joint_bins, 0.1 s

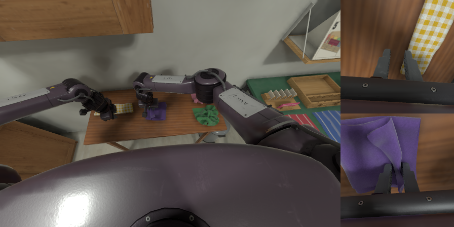R joints 71 -9 -104 53 -66 -18 158, 505 84 786, 17 -2 -98, 10 99 0, 18. L joints 83 63 -110 107 -58 -17 50, 453 298 842, 18 0 -98, 97 18 17, 23. Torso joints 765. Base. Head -6 63. Camera 119 -4 1456, 45 -5 -89, -10 -99 0

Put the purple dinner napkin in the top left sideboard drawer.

128 125 128 125 128 128 127 41 128 128 128 128 128 128 128 53 128 128 128 128 128 128
